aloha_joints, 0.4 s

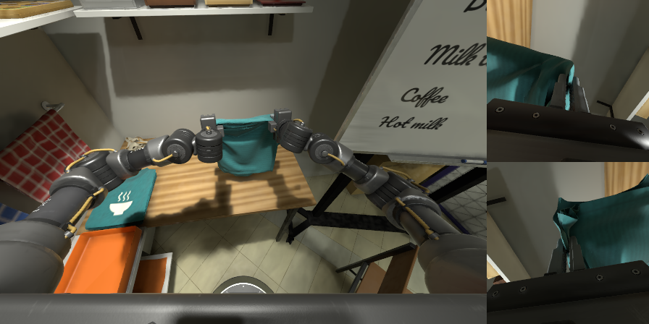R joints 54 28 -57 110 -9 -68 -23, 693 -120 452, 94 16 -31, -31 -6 -95, 7. L joints 65 25 -73 113 -18 -96 6, 655 126 453, 94 16 -31, 31 5 95, 8. Torso joints 936. Base. Head 0 49. Camera 131 0 829, 66 0 -75, 0 -100 0
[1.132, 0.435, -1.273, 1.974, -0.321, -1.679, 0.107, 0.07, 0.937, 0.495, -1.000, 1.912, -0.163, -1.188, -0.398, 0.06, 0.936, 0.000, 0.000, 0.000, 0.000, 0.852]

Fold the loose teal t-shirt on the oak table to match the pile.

[1.138, 0.435, -1.281, 1.960, -0.323, -1.668, 0.115, 0.06, 0.940, 0.495, -1.004, 1.900, -0.155, -1.176, -0.401, 0.04, 0.936, -0.007, 0.000, 0.005, 0.000, 0.852]
